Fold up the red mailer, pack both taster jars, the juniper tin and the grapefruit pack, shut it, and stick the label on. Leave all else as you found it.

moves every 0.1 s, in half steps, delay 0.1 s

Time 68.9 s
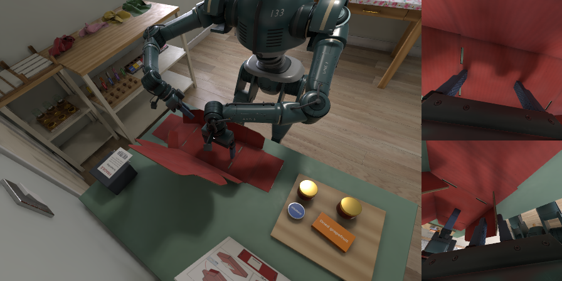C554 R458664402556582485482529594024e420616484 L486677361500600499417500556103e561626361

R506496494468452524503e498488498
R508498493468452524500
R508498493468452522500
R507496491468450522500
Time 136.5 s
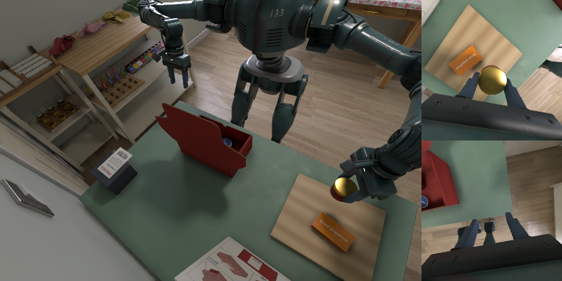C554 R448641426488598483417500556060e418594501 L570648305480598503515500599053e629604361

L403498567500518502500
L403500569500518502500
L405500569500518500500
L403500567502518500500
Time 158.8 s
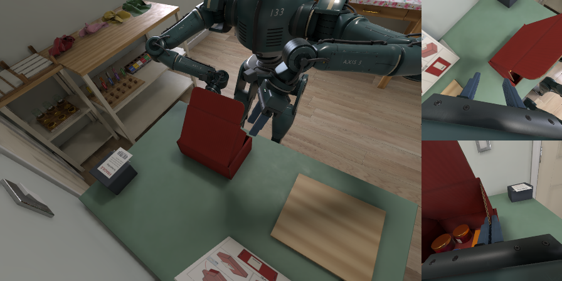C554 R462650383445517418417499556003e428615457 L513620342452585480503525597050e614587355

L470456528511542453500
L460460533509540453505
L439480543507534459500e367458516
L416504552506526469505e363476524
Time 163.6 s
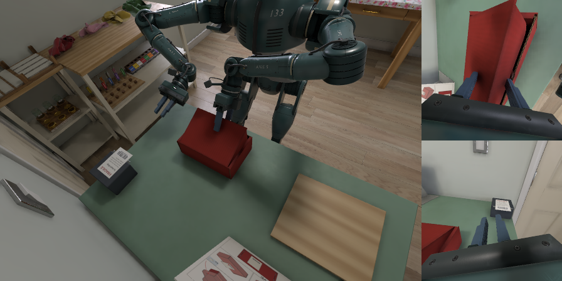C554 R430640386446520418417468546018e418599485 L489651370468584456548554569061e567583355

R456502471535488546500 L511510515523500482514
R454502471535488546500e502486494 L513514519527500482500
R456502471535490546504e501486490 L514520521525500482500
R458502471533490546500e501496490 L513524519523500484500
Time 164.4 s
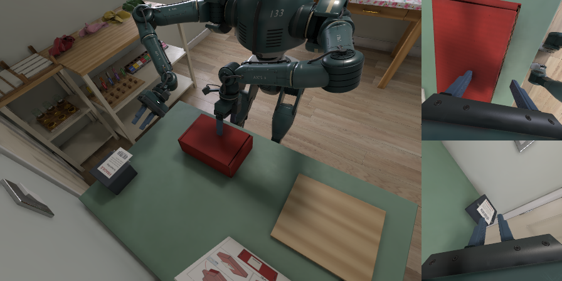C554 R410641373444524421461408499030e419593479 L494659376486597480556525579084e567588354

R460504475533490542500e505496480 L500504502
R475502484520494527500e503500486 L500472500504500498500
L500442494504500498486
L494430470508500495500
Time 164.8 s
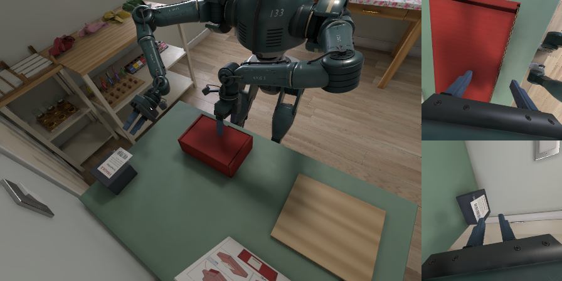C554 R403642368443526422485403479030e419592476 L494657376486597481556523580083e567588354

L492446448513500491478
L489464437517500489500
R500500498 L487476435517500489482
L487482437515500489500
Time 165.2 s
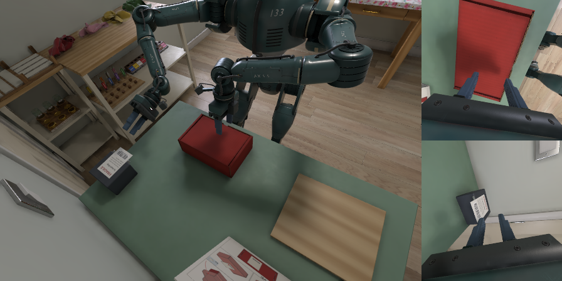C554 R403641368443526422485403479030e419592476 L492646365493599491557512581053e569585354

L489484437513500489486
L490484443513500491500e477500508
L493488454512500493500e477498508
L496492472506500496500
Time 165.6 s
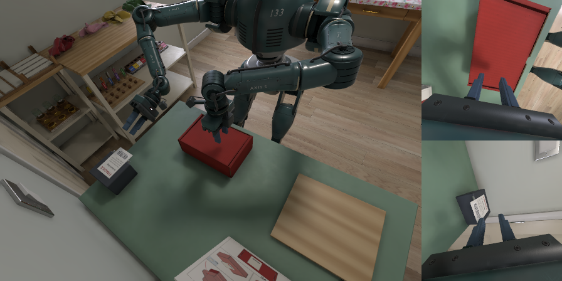C554 R403641368443526422485403479030e419592476 L490643352500600502557498582034e565586355

hold
hold
hold
R493528492
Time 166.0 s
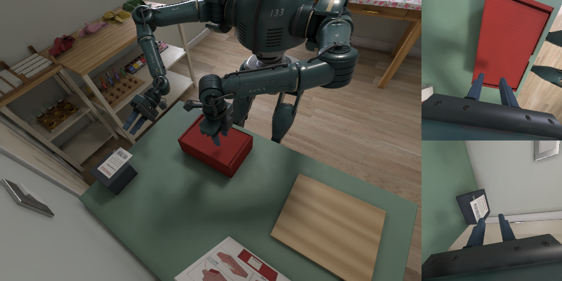C554 R403641368443526422485403479030e419592476 L490642350502600503557496582034e563586356

R485554485500502500500
R480572477
R476570474e511538461
R476554472
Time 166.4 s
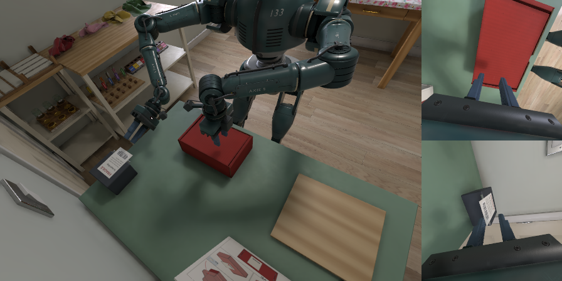C554 R400651365443526422485403480030e420598471 L490642350502600503557497582034e563586356

R476530468500500500497
R478512470
R482506475
R489504487
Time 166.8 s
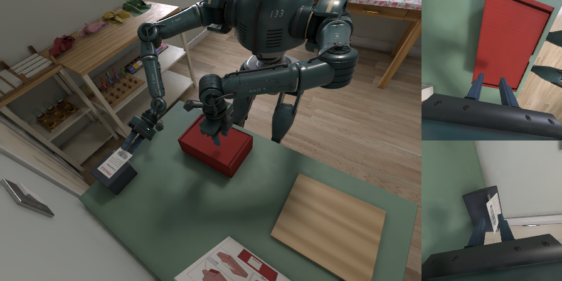C554 R394659358443525422485403480027e423603464 L490642350502600503557497582034e563586356

hold
hold
R500498500500500500473
hold
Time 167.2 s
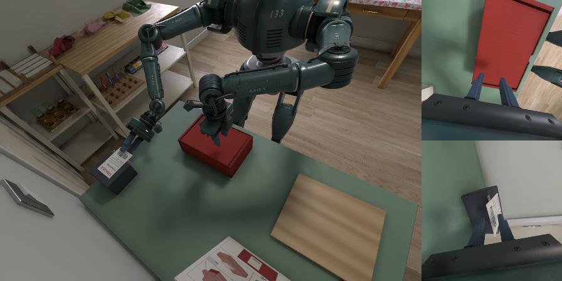C554 R394659357443526422485403480027e423604463 L490642350502600503557497582034e563586356

hold
hold
hold
hold
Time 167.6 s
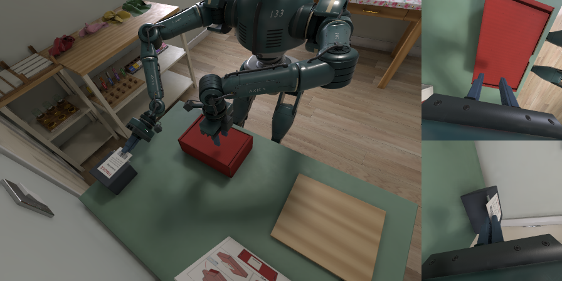C554 R394658357442525422485403480002e423604463 L490642350502600503557497582034e563586356

R500514502504500498500
hold
hold
R505496508
R511480515
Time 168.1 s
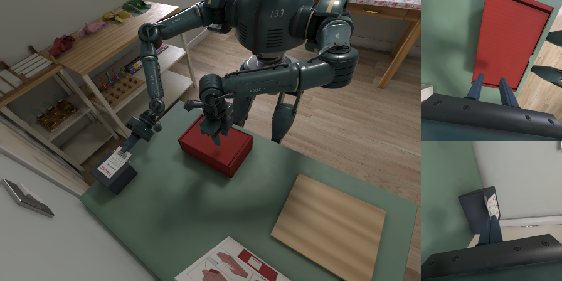C554 R394657357442524422486403481000e423604463 L490642350502600503557497582034e563586356

R520460527
R526448532e488458533 Le500498500
R539450533e490456533
R555452532
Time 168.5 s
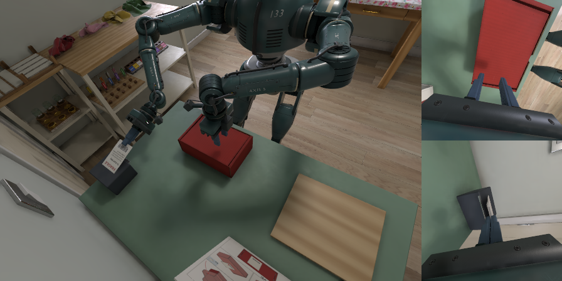C554 R397650362443526422484403479000e421598468 L490642350502600503557497582034e563586356

R578460528
R598468523
R606476518
R607480516e510486469
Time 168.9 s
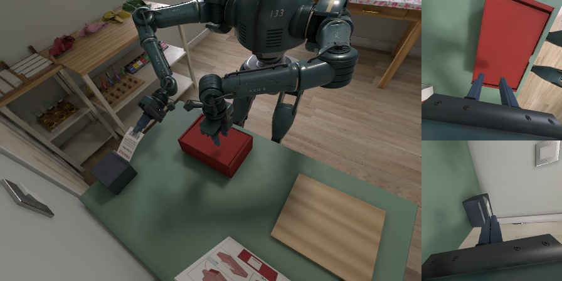C554 R410642367443526422484404479000e420592472 L490642350502600503557496582034e563586356

R609490514e515492455
R613498512498498500500e520502444
R613504512e526514438 L500502500
R611504510e533516429
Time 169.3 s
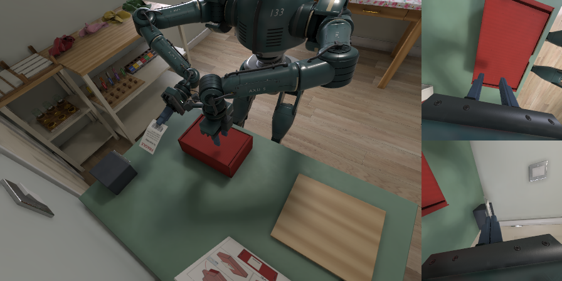C554 R436639371443526422485403479000e423591464 L490642350502600503557497582034e563586356

R611504510e540516423
R611504510
R611506512
R607504510
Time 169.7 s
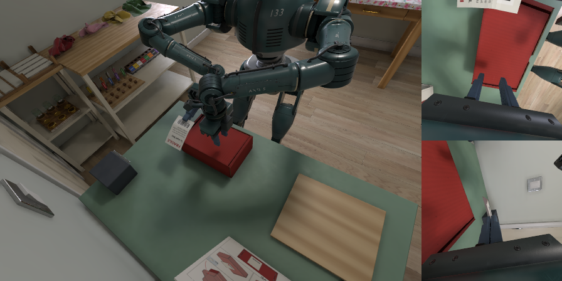C554 R457640373443526422485403479000e431594448 L490642350502600503557497582034e563586356

R597504509500498500500e561522433
R581504508
R546502505
hold
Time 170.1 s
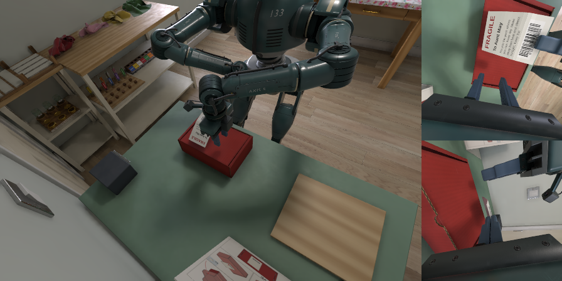C554 R479641375444526421485403479000e443600434 L490642350502600503557496582034e563586356

hold
hold
R500500500
hold
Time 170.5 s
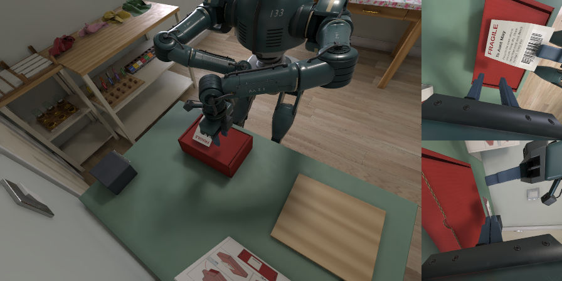C554 R482641375444525421485403479000e445601433 L489642350502600503557497582034e563586356

R502510502 L487506509500500500497
R504528506 L462514529500502500497
R505544508500502500500 L441524544
R505548508 L432534551
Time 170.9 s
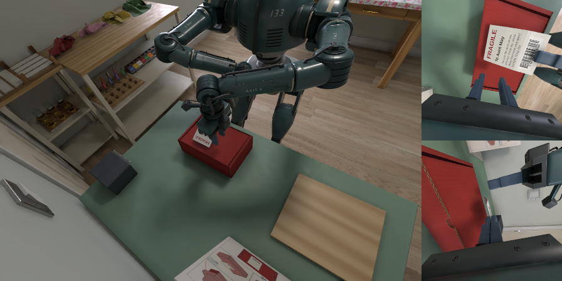C554 R483642376444525421485403479000e445602432 L488643352502600503557497582031e560587357

R506548506 L443542542500502500500
R504548506e512524495 L466548527e465520519
R504536504 L487546511
R502518502 L496540502
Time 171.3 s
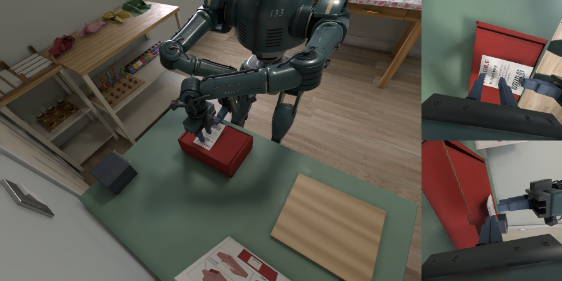C554 R484654377443525422485403480000e448609431 L475652361502600503559496581031e548592362

L500532500
L500520500
R500500500502500498510 L502520500500500500500
R502498502502500498508
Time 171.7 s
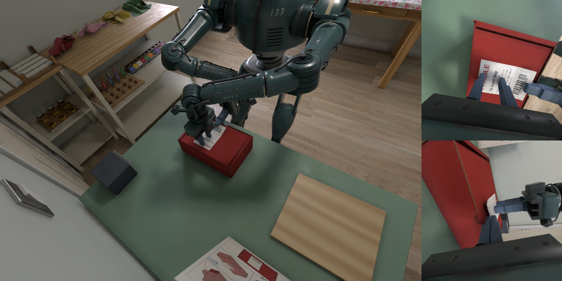C554 R484656377443525422485403480000e448610431 L474657362501600502559497581031e548594363

R502496504500500500512
R507498510
R513498519
R524502530504498498500e524476478
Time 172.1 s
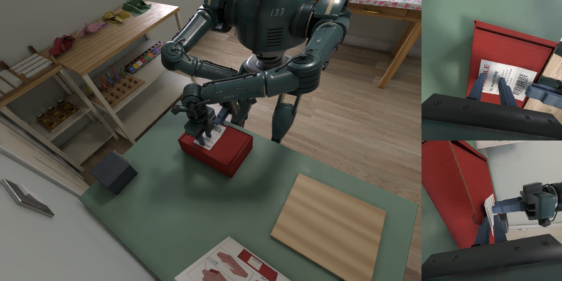C554 R484654378443524422485403481012e448610431 L474657362501600502559498581031e548594362

R503492538508498495508e515442483 L502510500504500498503
R461476545515500491500e463428521 L502492502
R417472546523502484509 L512480503502500498521
R392468536525500482500e388420613 L529474508
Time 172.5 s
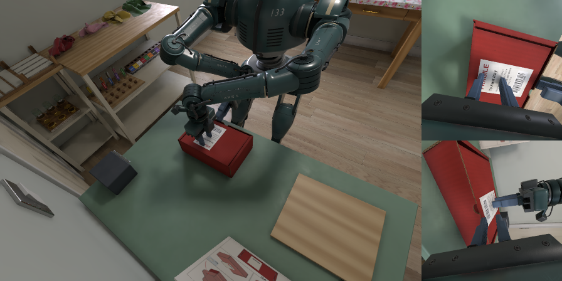C554 R484652385444530423483405475020e448601430 L474657362502600503559497581034e548594363

R383470525533500480508e392414644 L541482507500500500529
R385472516540502473500e412418661 L536494499
R390472508546502469507e441430653 L524508498500500500520
R398472503548500466500 L512522501
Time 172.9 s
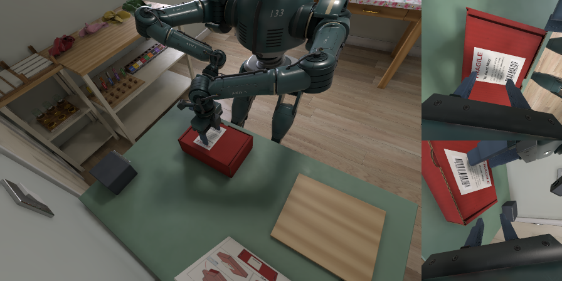C554 R460646392451556433468417454036e426584459 L481653363501600502559497581070e555591359

R406470499550500464507 L504530504
R408470499550500464500 L500530502
R430478499538500471500 L500522500
R466490499519498485500
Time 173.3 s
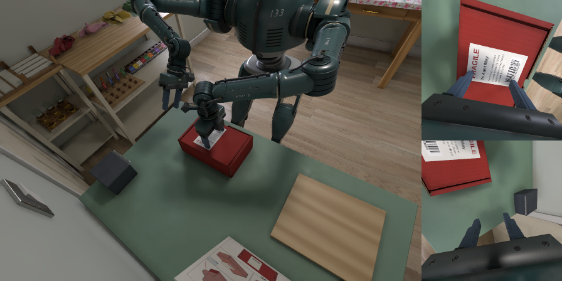C554 R439639392469586459450448431050e422575479 L483657363501600502558498581080e556593358

L500510500e496496502
L498490502
L483478513
L458474531
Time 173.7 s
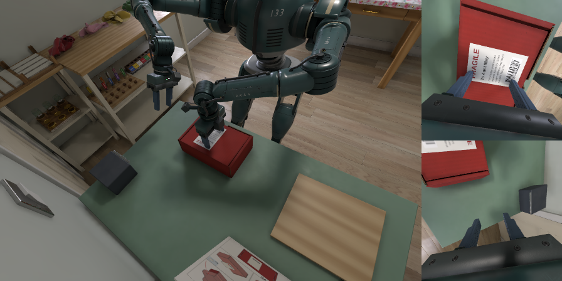C554 R435638392475591466447458427050e422575479 L482657363501600501559498581081e556592358

L451490538
L460514529
L477530514
L492532505
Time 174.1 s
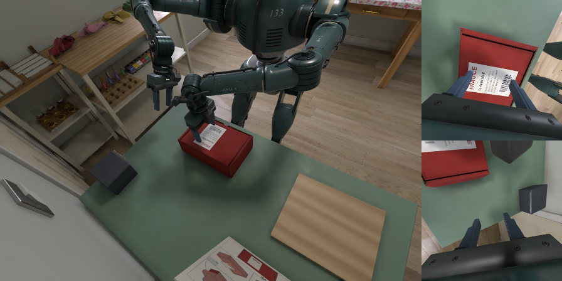C554 R435638392475591466447458427050e422575479 L474655370502600503559497581081e548592363

L498524502
L500522502
hold
hold
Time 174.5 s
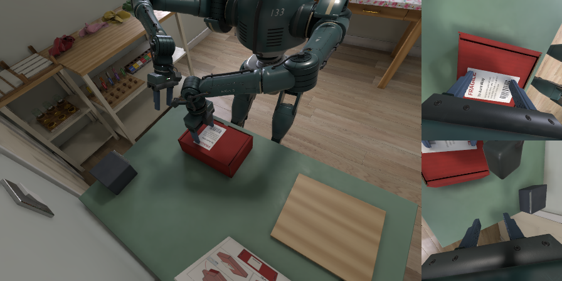C554 R435638392475590466447457427050e422575479 L473657370500600501558499581080e547593363

hold
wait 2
R496502496
R496504496
hold
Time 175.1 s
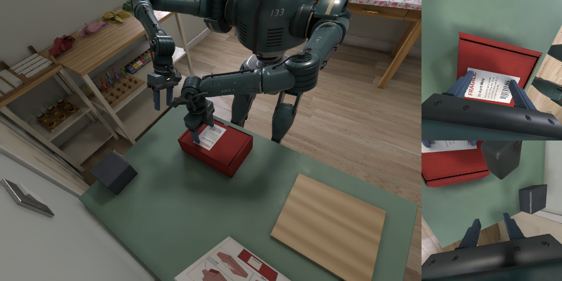C554 R435638392475590466447457427050e422575479 L473657370500600500558500581080e547593363

hold
hold
L500488502
L506454500e504474500
L529426488502500500497e531454486
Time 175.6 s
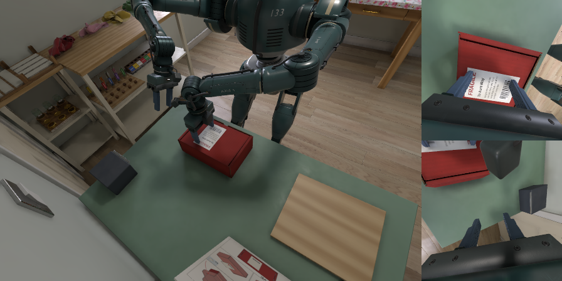C554 R435638392475591466447457427050e422575479 L473657370500600500558500581081e547593363

L558422476498500502496
L580438464494500504500
L591454457492500505497
L597462457492500505500e604472470
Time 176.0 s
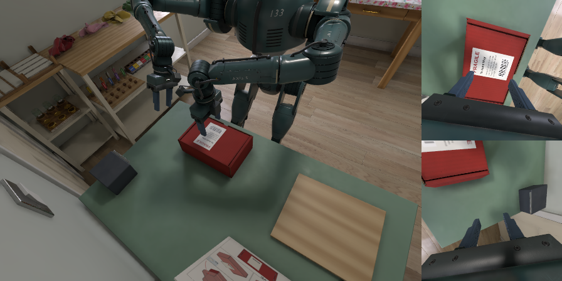C554 R435638392475591466447458427050e422575479 L481643367500600500558500581077e558584358

L599460457492500505500
L597462457492500505500
L595464457492502505496
L585466462494502504500
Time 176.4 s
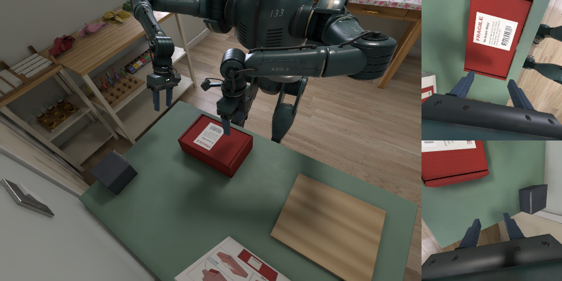C554 R435638392475591466447458426050e422575479 L504633356495600493558508581074e581580353

L570472469494500504500e577492504
L541484481
hold
R498502500
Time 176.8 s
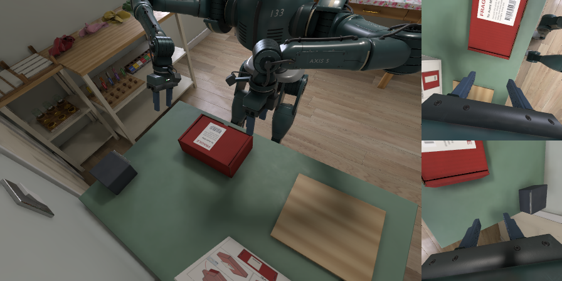C554 R435638392475591466447458426050e422575479 L518628350491599489558514580070e598579353

hold
hold
hold
hold
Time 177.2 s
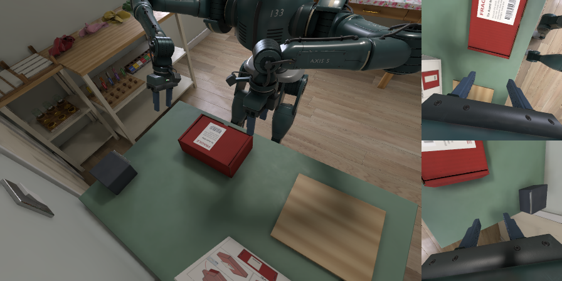C554 R434638392475591466447458426050e422575479 L518628349492599489558513580070e598579353

hold
hold
hold
hold
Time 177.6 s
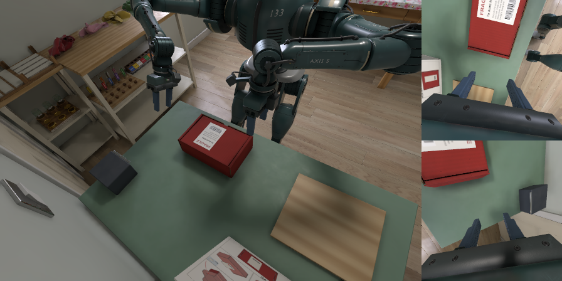C554 R434638392475591466447458426050e422575479 L518628349492599489558513580070e598579353

hold
hold
hold
hold
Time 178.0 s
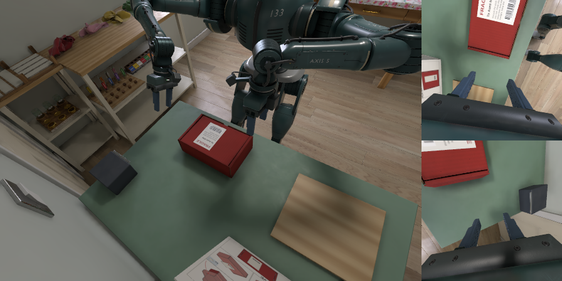C554 R434638392475591466447458426050e422575479 L518628349492599489558513580070e598579353

done
